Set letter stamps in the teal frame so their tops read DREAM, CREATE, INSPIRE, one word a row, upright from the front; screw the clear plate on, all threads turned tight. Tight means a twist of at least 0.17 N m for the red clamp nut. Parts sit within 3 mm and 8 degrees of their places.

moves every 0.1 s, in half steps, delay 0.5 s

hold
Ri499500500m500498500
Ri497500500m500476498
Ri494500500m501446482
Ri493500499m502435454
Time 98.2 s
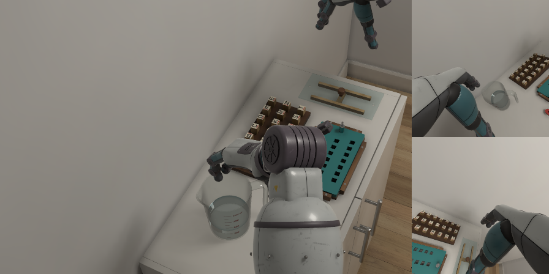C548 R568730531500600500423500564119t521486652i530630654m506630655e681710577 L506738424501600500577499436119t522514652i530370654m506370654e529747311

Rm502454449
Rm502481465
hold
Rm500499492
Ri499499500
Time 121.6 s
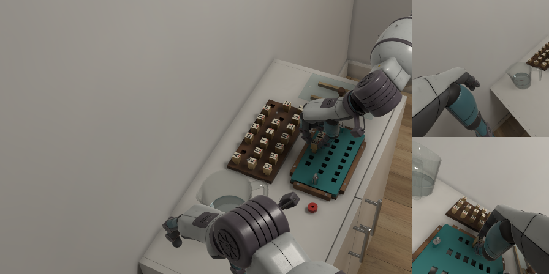C548 R548792496493600502415493552004t521540653i524574655m509556578e649741572 L486731382501600499577499436119t522514652i530370654m506370654e571709277

R500512500e502500501
R500508500
hold
hold
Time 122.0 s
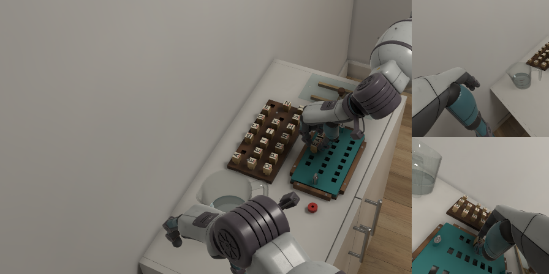C548 R548794496493600502415493552004t521540653i524574655m509556578e649742572 L486731382501600499577499436119t522514652i530370654m506370654e571709277

Rt502507498i501494498
Rt500502499i500498499
Rt500499500i500501500
hold
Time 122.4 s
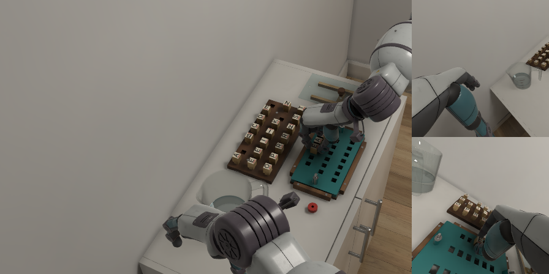C548 R548796496493600502415493552004t521540653i524574655m509556578e649743572 L486731382501600499577499436119t522514652i530370654m506370654e571709277

Rt500499500i500501500
Rt500499500i500501500
Rt500497500i499503500
Rt500497500i499503500
Ri499504500m500499503
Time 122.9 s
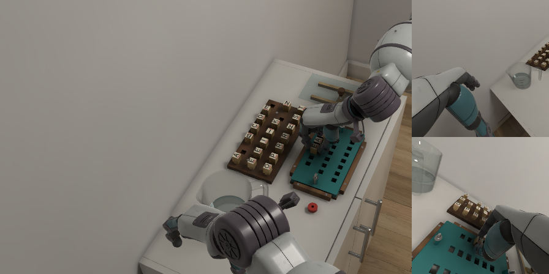C548 R549796496493600502415493552005t521539653i524575655m509556578e649743572 L486731382501600499577499436119t522514652i530370654m506370654e571709277

Rt501500500m500499505
R500498500m500497507
R500492500m500500508
R497482501
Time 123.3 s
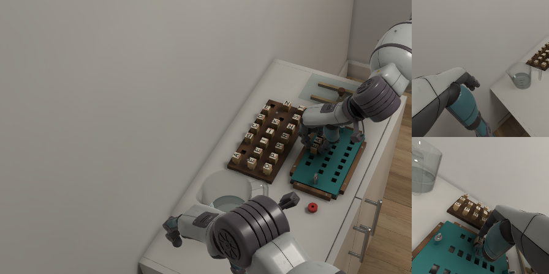C548 R549796496493600502415493552008t521537653i524577655m509556578e649743572 L486731382501600499577499436119t522514652i530370654m506370654e571709277

R490466501m500500504
R476458502m500500503
R446468505500496500500m500500503e472478488
R420486505500494500500e459486480
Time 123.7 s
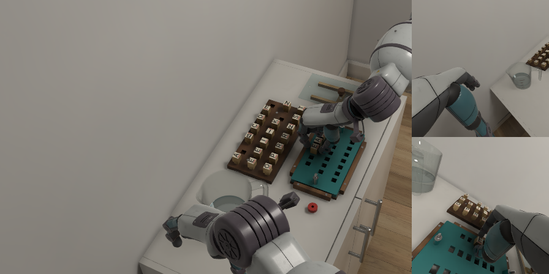C548 R549796496493600502415493552011t521536653i523581655m509554583e649743572 L486731382501600499577499436119t522514652i530370654m506370654e571709277

R413502506500492500500m500501502e457496479
R421510506
R448524506501496503500
R473532502
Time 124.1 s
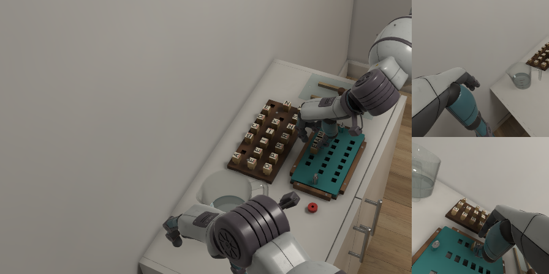C548 R546790496493600502415493552011t521536653i523581655m509553590e647740571 L486731382501600499577499436119t522514652i530370654m506370654e571709277

R490532501
R497524501
R500514500
R501508498
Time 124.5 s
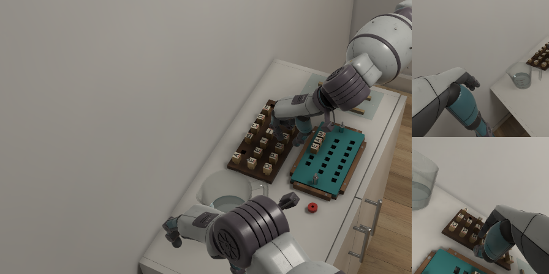C548 R529789498494600502412494548011t522536653i523581655m509554593e638738567 L486731382501600499577499436119t522514652i530370654m506370654e571709277

hold
hold
hold
R500502500t500503500i501496500
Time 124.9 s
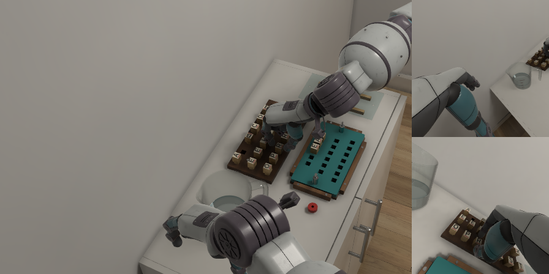C548 R525795498493600502412493547011t522536653i523581655m509555593e637742566 L486731382501600499577499436119t522514652i530370654m506370654e571709277

Rt500504500i501494500
Rt500504500i501494500
R500496500t500504500i501494500
R500488500t499500500i500498499e497486498
R500478500t500504499i500495498m500500498e497480498
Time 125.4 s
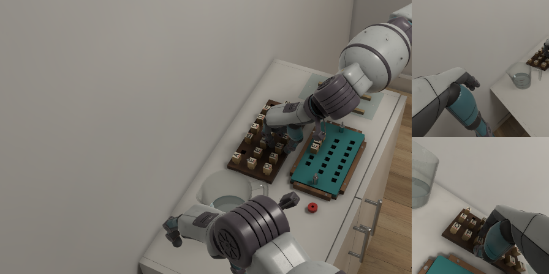C548 R525796498493600502412492547011t522536653i523581655m509555593e637743566 L486731382501600499577499436119t522514652i530370654m506370654e571709277

R503458499t501508497i501492497m500499496e498474499
R512442496t501509497e500468500
R539446486500502500500t501509498i501491498m500500496e512468507
R567462478501504498500m500500496e521478512
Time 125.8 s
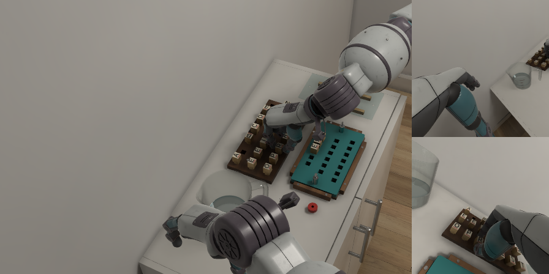C548 R526795498493600502412492547005t522539653i524575656m509555593e637743566 L486731382501600499577499436119t522514652i530370654m506370654e571709277

R580482476501504498500m500500496e527488517
R577502477m500500496e525500513
R555522482499502497500e516510508
R532536489m500500496e510518506
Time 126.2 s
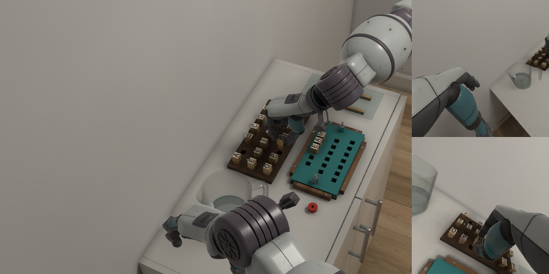C548 R527786497493600502412492547003t521540653i524574655m509554589e637738566 L486731382501600499577499436119t522514652i530370654m506370654e571709277

R514538497e503520502
R503526499m500501497e500514500
R500514500
R500508500
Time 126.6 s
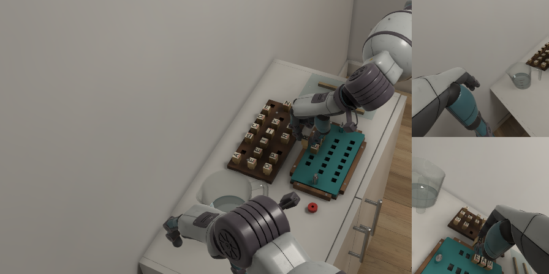C548 R543783492492600503413492549003t521540653i524573655m509554584e642735569 L486731382501600499577499436119t522514652i530370654m506370654e571709277

hold
hold
hold
R500502500500502500500
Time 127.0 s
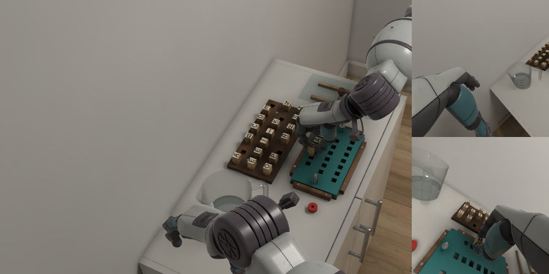C548 R546790491493600503413493549004t521540653i524574655m509555580e644739570 L486731382501600499577499436119t522514652i530370654m506370654e571709277

R500504500497506501500
R500508500496508500500
R500508500
R500508500
R500506500
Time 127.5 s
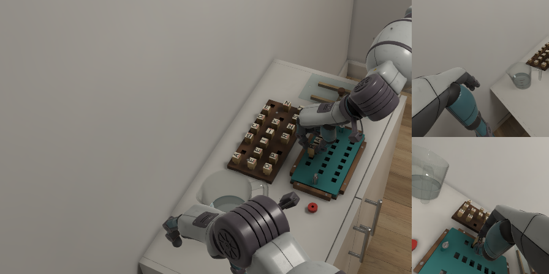C548 R546790491494600503413493549004t521540653i524574655m509555580e644739569 L486731382501600499577499436119t522514652i530370654m506370654e571709277

R500508500
R500508500
R500510500
R500512500
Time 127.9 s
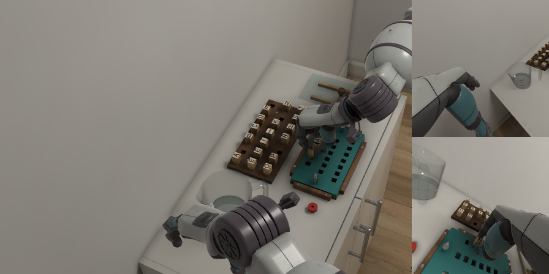C548 R546792491494600501415494553004t521540653i524574655m509555580e643741569 L486731382501600499577499436119t522514652i530370654m506370654e571709277

R500512500
R500510500t502509497i501492497m500501499
R500508500
hold
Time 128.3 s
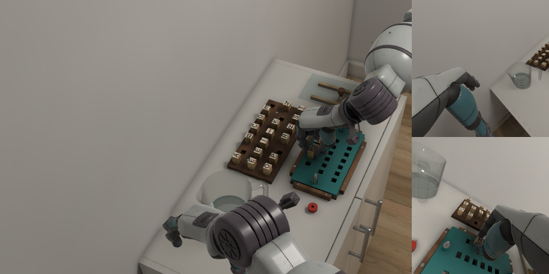C548 R546794491494600501415494553004t521540653i524574655m509555580e643742569 L486731382501600499577499436119t522514652i530370654m506370654e571709277

hold
hold
Rt501504499i501496499
Rt500500501i500499500
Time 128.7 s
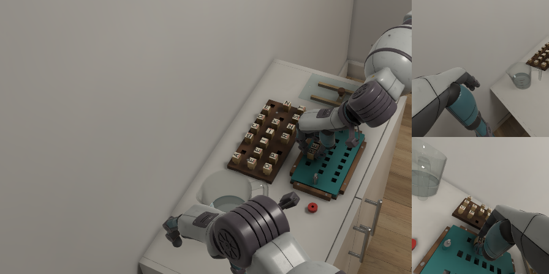C548 R546796491494600501415494553004t521540653i524574655m509556579e643743569 L486731382501600499577499436119t522514652i530370654m506370654e571709277

Rt500499500i500501500
hold
Rt500499499i500501499
Ri500501500
Rt500497500i499503500
Rt500498500
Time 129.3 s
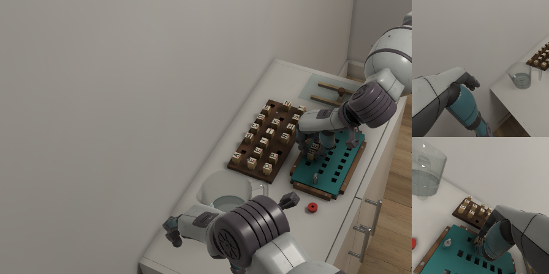C548 R546796491494600501415494553006t521539653i524575655m509556579e643744569 L486731382501600499577499436119t522514652i530370654m506370654e571709277

R500494500i499503500m500501504
R501486498i500502500m500498508e501484503
R495472504t500500501m500496508
R488458512i500501500m499499507
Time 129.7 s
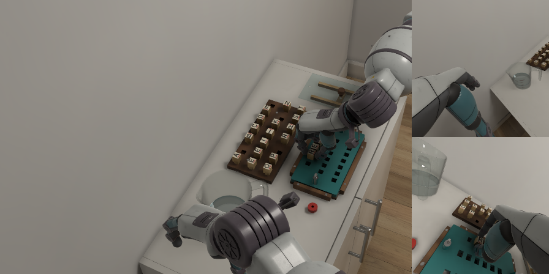C548 R546796491494600501415494553008t521538652i524576655m509556579e643744569 L486731382501600499577499436119t522514652i530370654m506370654e571709277

R471460529500498500500m499502504
R452478553502496501500m500501504e511484504
R436494571502496501500m500500503e513492506
R430498577502496501500e512498507
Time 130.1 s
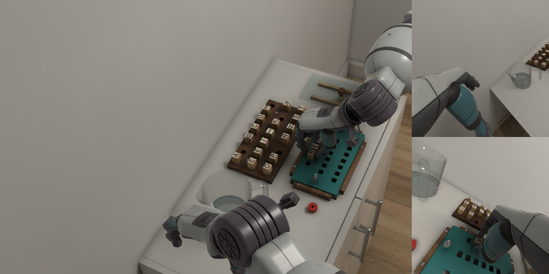C548 R546794491494600501415494553011t521536652i523580655m509555585e643742569 L486731382501600499577499436119t522514652i530370654m506370654e571709277

R430500577502496501500m500500501e505502503
R431500575501496503500m500500501e502502501
R434502570501496503500e498502499
R441506567501496503500e495504497
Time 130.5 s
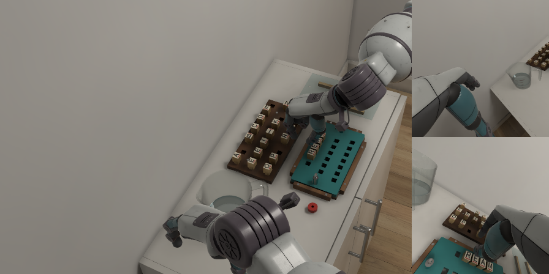C548 R538788500494600502414494551011t521536653i523581655m509555591e644738570 L486731382501600499577499436119t522514652i530370654m506370654e571709277

R452514553
R470530534501498503500
R486536515
R497530505
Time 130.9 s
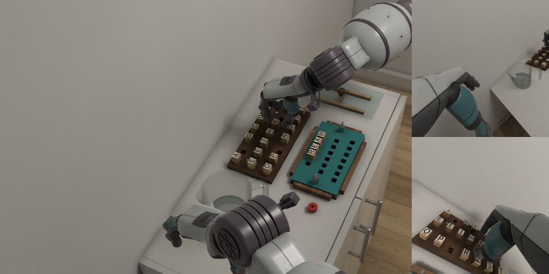C548 R523788516494600502413494548011t521536653i523581655m509554593e645738570 L486731382501600499577499436119t522514652i530370654m506370654e571709277

R500518500
R500510500
R500506500
hold
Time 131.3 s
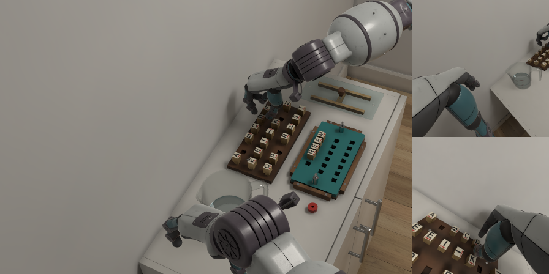C548 R515792525493600502412493546011t521536653i523581655m509554593e644740569 L486731382501600499577499436119t522514652i530370654m506370654e571709277

hold
hold
Rt500504500i500497500
R498502499t500506500i500496500
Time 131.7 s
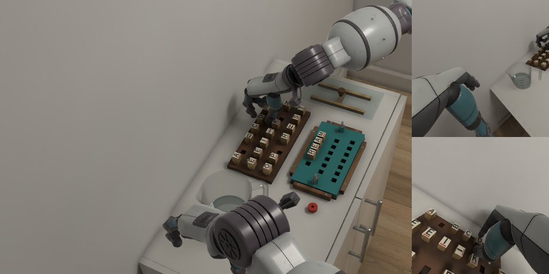C548 R514795526493600502412492546011t521536653i523581655m509554593e644743569 L486731382501600499577499436119t522514652i530370654m506370654e571709277

R498500499i500495500
R500498500t500505500i500495500
R500488500t500502499i500499499
R501476498t501505498i501496498m500500499e499480502
R503452495t501509497i501493497m500499496e497468501
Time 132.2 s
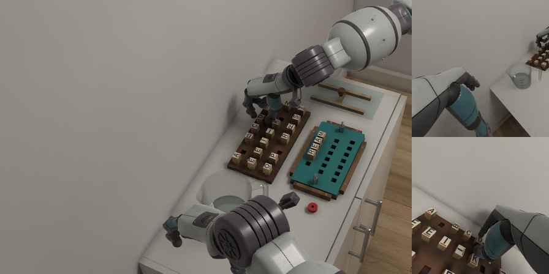C548 R515796526492600502412492546010t521537653i523580655m509554593e644743569 L486731382501600499577499436119t522514652i530370654m506370654e571709277

R510438487t501509497i501491498e500464500
R529444459500502500500m500500496e500470500
R549466434t501508498m500500496e500480500
R561486418501502498500m500500496e497490498
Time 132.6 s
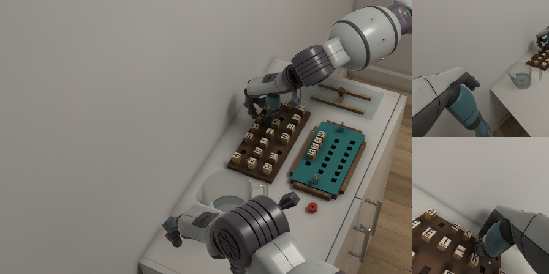C548 R514795526493600502412492546004t521541654i523577655m509554593e644743569 L486731382501600499577499436119t522514652i530370654m506370654e571709277

R563494414m500500496e493492496
R565502411499502497500e489496496
R564504413m500500496e482498491
R560504417499502497500e477498488
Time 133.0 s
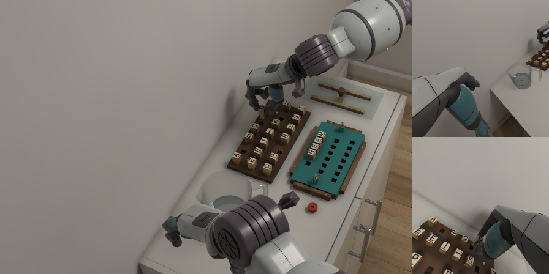C548 R517784522492600502412492547002t521542653i524576655m509554589e644736570 L486731382501600499577499436119t522514652i530370654m506370654e571709277

R554506425m500500497e475498487
R540522445m500501498
R524536468
R510536487
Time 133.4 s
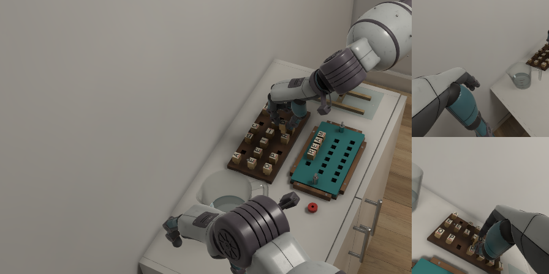C548 R531782503492600503413492548003t521542653i524575655m509554584e643734569 L486731382501600499577499436119t522514652i530370654m506370654e571709277

R502528497
R500516500
R500508500
hold
